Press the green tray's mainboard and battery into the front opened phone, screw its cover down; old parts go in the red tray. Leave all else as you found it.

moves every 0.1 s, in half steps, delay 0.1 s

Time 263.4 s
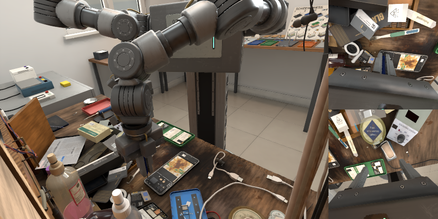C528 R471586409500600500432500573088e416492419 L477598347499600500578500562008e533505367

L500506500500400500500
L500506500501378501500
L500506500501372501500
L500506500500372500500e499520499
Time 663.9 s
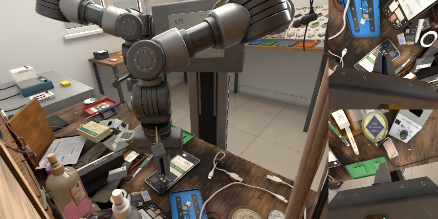C528 R474586409500600500432500574000e421488417 L489598345500600500400500496008e546508358

L500500500500382500500e500500500
L500500500500382500500e500500500
L500500500500382500500e501504499
L501500501500382500500e500500500
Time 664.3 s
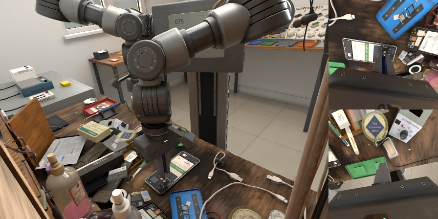C528 R474586409500600500432500574000e421488417 L489598345499600500429500430008e546508358

L501500499500380500500e499496501
L500498500500382500500e500500500
L500498500500382500500e500502500
L501500501500380500500e500500500
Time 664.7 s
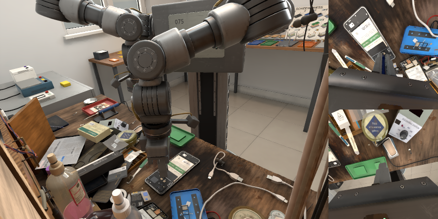C528 R474586409500600500432500574000e421488417 L489598345500600500504500400008e546508358

L500500500500388500500e500502500
L500502500500428500500
L500506500
L500504500500496500500
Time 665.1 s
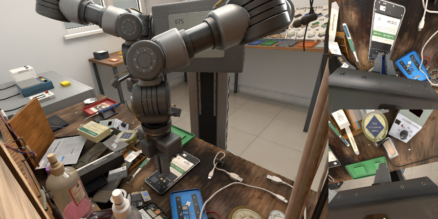C528 R474586409500600500432500574000e421488417 L489598345500600499571499429008e546509358

hold
hold
hold
L500504500501508501500
L500504500500516500500
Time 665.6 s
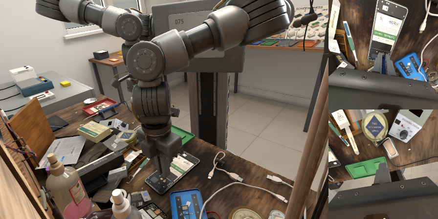C528 R474586409500600500432500574000e421488417 L489598345500600499571499430008e546510358

L500504500500522500500
L500506500500530500500
L500506500500560500500
L500506500500590500500e493478507
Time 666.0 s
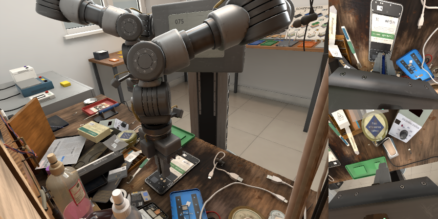C528 R474586409500600500432500574000e421488417 L489598345500600500560500420008e546509358

L500506500500608500500
L500506500500612500500
L500506500500614500500
L501506501500612500500
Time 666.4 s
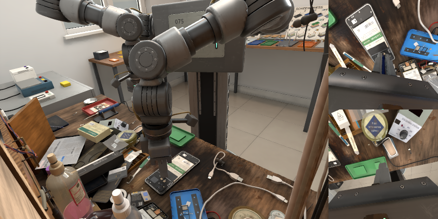C528 R474586409500600500432500574000e421488417 L489598345499600500495500400008e545504360

L501506501499614499500
L500506500499612499500e492496506
L500506500501612499500e497508500
L501506501501614499500e499508499
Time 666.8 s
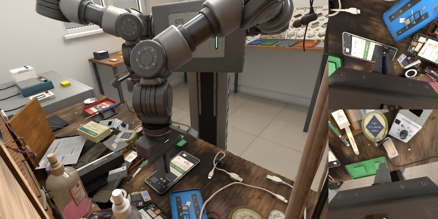C528 R474586409500600500432500574000e421488417 L489598345500600500426499433008e544500361

L501506501500612500500e500500500
L501506501500606500500e503506497
L501506501500568500500
L501506501500530500500
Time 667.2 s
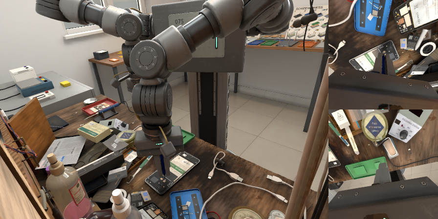C528 R474586409500600500432500574000e421488417 L489598345500600500401500511008e544501361

hold
hold
hold
L500506500501548499500
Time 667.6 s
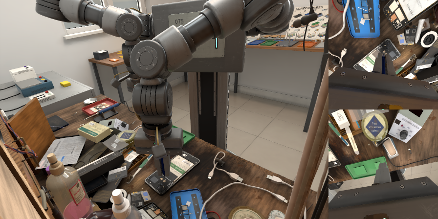C528 R474586409500600500432500574000e421488417 L489598345499600500401499517008e544501361

L500506500501594499500e494502503
L501506501500618500500e497504500
L501506501500618500500e503506497
L501506501500620500500e499508499
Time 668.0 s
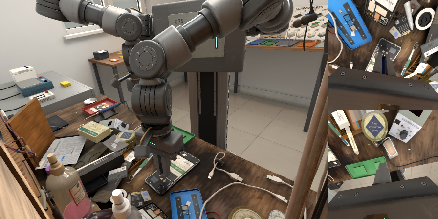C528 R474586409500600500432500574000e421488417 L489598345500600500423500563008e543500362

L500506500501620499500e497508500
L500506500501620499500e494502503
L501506501500620500500e500500500
L501506501500620500500e501504499
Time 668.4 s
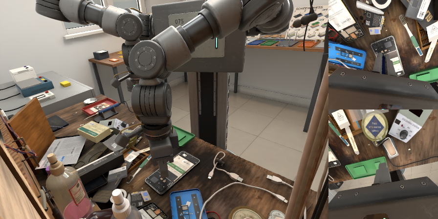C528 R474586409500600500432500574000e421488417 L489598345500600500496500600008e543501362

L500506500500622500500e499508499
L500506500501620499500e500504500
L500506500500612500500e496502502
L500506500500574500500
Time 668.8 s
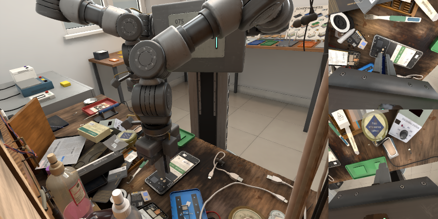C528 R474586409500600500432500574000e421488417 L489598345500600500572500570008e543501362

hold
L501506501500506500500
hold
hold
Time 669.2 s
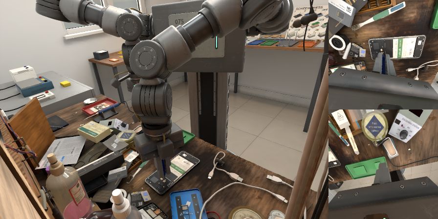C528 R474586409500600500432500574000e421488417 L489598345500600500590500543008e543500362

L500502500
L500498500501494499500
L500496500501454499500
L500498500500410500500
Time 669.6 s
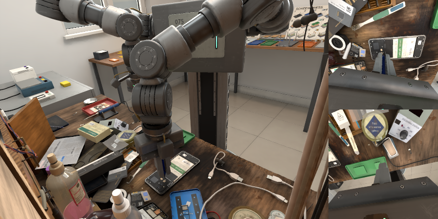C528 R474586409500600500432500574000e421488417 L489598345500600500590500544008e543500362

L500500500500388500500
L501500501500382500500
L501500501500382500500
L500500500500382500500
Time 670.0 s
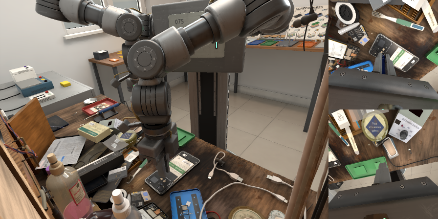C528 R474586409500600500432500574000e421488417 L489598345500600500538499592008e545505360

L500500500500382500500e500516497
L500500500499382499500e500502500
L500498500499382499500e500500500
L500500500500380500500e500500500
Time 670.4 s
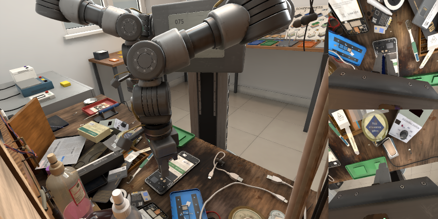C528 R474586409500600500432500574000e421488417 L489598345500600500457500590008e546508359

L500500500500382500500e500500500
L500500500500382500500e504498498
L500498500500382500500e500500500
L500500500500380500500e500500500
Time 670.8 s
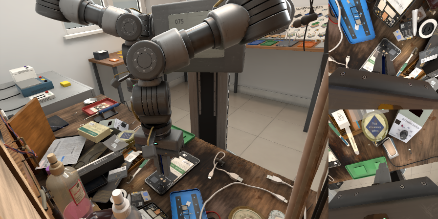C528 R474586409500600500432500574000e421488417 L489598345500600500404500528008e546508358

L500500500500380500500e501504499
L501500501500382500500e501502499
L500500500500384500500e500500500
L500498500500382500500e499496501
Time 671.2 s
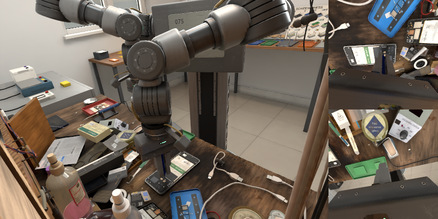C528 R474586409500600500432500574000e421488417 L489598345500600500416500446008e546509358

L500500500500380500500e500502500
L500498500500380500500e500500500
L500500500500382500500e499498501
L500500500500382500500e499498501
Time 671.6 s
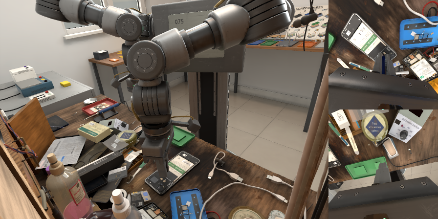C528 R474586409500600500432500574000e421488417 L489598345500600500484500401008e546509358

L501500501500382500500e500500500
L500500500500388500500e501504499
L500502500500428500500
L500506500500472500500
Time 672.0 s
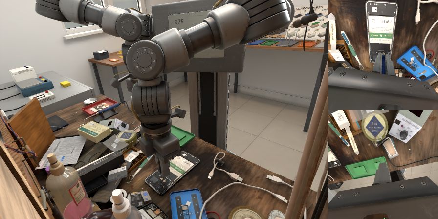C528 R474586409500600500432500574000e421488417 L489598345500600500567499426008e546509358

hold
hold
L501504501500508500500
L501504501500516500500
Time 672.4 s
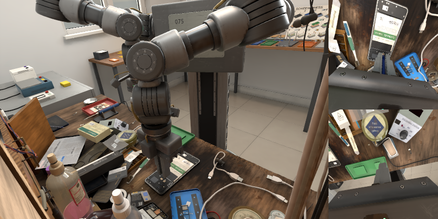C528 R474586409500600500432500574000e421488417 L489598345500600499571499430008e546510358

L501506501500522500500
L500506500503530500500
L500506500501560499500
L500506500500590500500
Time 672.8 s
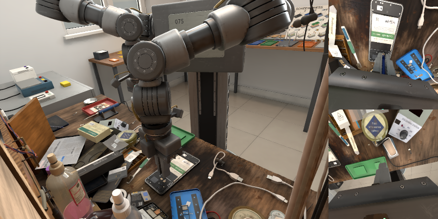C528 R474586409500600500432500574000e421488417 L489598345500600500556500417008e545508359

L500506500500608500500e496474507
L500506500500612500500
L501506501500614500500
L501506501500612500500
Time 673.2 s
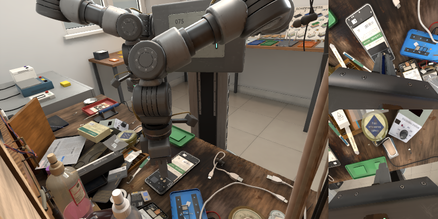C528 R474586409500600500432500574000e421488417 L489598345499600500495500400008e545504360

L501506501500612500500
L501506501499614499500e492494506
L500506500499614499500e494502503
L500506500501614499500e496504502
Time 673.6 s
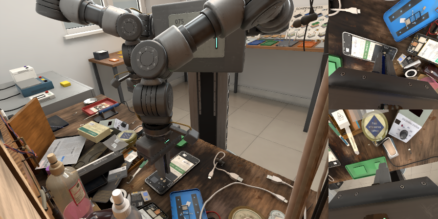C528 R474586409500600500432500574000e421488417 L489598345499600500426499433008e544500361

L500506500500614500500e497504500
L501506501500606500500e497504500
L501506501500570500500
hold
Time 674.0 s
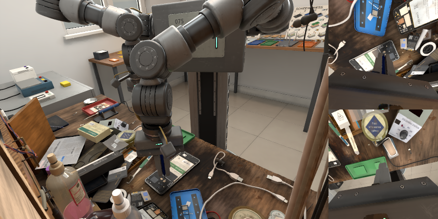C528 R474586409500600500432500574000e421488417 L489598345500600500400500504008e544500361

hold
hold
L500506500500548500500e499508499
L500506500500596500500e497506500
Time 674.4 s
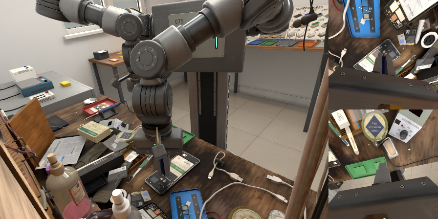C528 R474586409500600500432500574000e421488417 L489598345500600500401500516008e544500361

L501506501500620500500e497506500
L501506501500620500500e497504500
L501506501500620500500e497504500
L501506501500622500500e497504500
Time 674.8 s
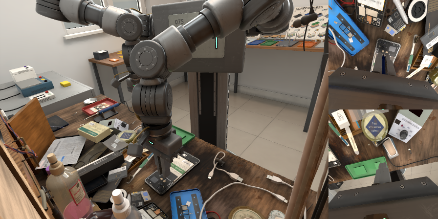C528 R474586409500600500432500574000e421488417 L489598345500600500437500578008e544500361

L501506501500622500500e494508500
L500506500501622499500e496504502
L500506500501620499500e496504502
L501506501500620500500e497504500
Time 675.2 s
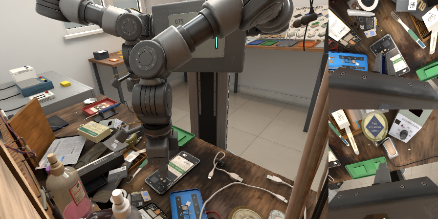C528 R474586409500600500432500574000e421488417 L489598345500600500517500599008e543500362

L501506501500620500500e501504499
L501506501500614500500
L501506501501574499500
L501506501501532499500
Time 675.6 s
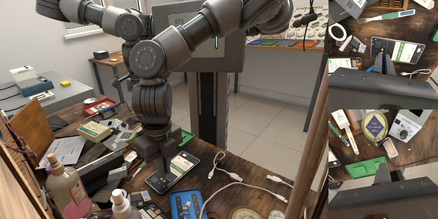C528 R474586409500600500432500574000e421488417 L489598345500600500584500555008e543500362

hold
hold
L501502501
L501498501500494500500
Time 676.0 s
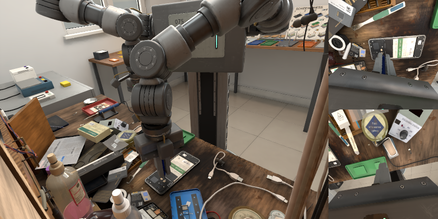C528 R474586409500600500432500574000e421488417 L489598345500600500590500543008e543499362

L500498500500454500500
L500498500500410500500
L500498500500386500500
L500500500500382500500
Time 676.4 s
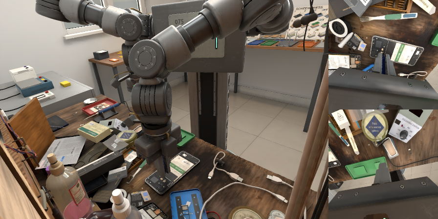C528 R474586409500600500432500574000e421488417 L489598345500600500565500576008e544501361

L500500500500384500500
L499500501500384500500
L500500500500382500500e501518496
L501500501500382500500
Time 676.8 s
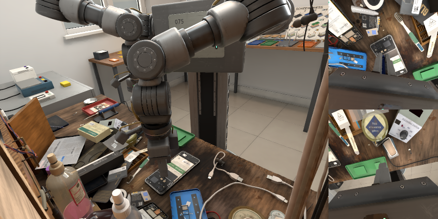C528 R474586409500600500432500574000e421488417 L489598345500600501487499599008e545507359

L500500500500382500500e501504499
L500500500500382500500e500500500
L500498500499382499500e500502500
L501500501500382500500e501504499
